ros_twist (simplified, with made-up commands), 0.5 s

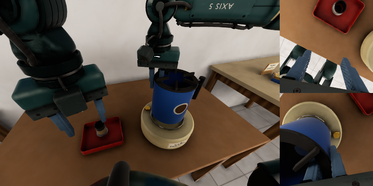R 402 -113 233, 0 -4 -100, 38 93 -4, 16. L 272 83 239, 1 1 -100, 40 -91 0, 58. Base. Head -9 39. Camera 114 -13 439, 77 -12 -63, -15 -99 0

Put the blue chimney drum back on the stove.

right_twist: {linear: {x: 0.001, y: 0.001, z: -0.061}, angular: {x: 0.00, y: 0.00, z: 0.00}}
right_gripper: {position: 0.000}
left_twist: {linear: {x: 0.000, y: 0.000, z: 0.000}, angular: {x: 0.00, y: 0.00, z: 0.00}}
left_gripper: {position: 0.058}
cmd_vel: {linear: {x: 0.000, y: 0.000}, angular: {z: 0.000}}
head: {pan: 0.00, tilt: 0.00}
